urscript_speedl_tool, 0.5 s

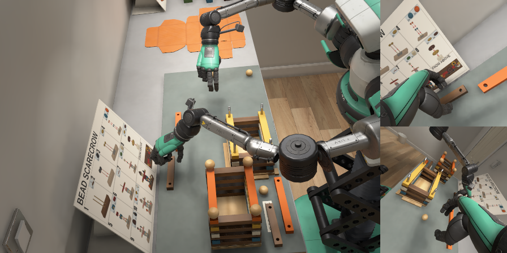R 6 863 1173, 1 100 0, -16 0 -99, 44, tips 15 17 124, 23 76 125, 6 76 125, -9 40 65, -21 39 59. L -161 982 927, 0 100 2, 100 0 0, 44, tips 15 -18 125, 24 -76 125, 6 -77 126, -10 -40 66, -21 -39 60. Base. Camera 1886, -6 67 74, 100 10 0

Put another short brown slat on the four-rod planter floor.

speedl(in_tool([0.000, 0.000, 0.000, 0.00, 0.00, 0.00]), a=5) # right
rq_move(139) # right
set_thumb([0.000, 0.000, 0.000]) # right
set_index([0.000, 0.000, 0.000]) # right
set_middle([0.000, 0.000, 0.000]) # right
set_ring([0.000, 0.000, 0.000]) # right
set_little([0.000, 0.000, 0.000]) # right
speedl(in_tool([-0.001, -0.005, 0.045, 0.00, 0.00, 0.04]), a=5) # left
rq_move(168) # left
set_thumb([0.000, -0.010, 0.000]) # left
set_index([0.000, 0.010, 0.000]) # left
set_middle([0.000, 0.012, 0.000]) # left
set_ring([0.000, 0.000, 0.000]) # left
set_little([0.000, 0.000, 0.000]) # left
set_base([0.000, 0.000, 0.000])
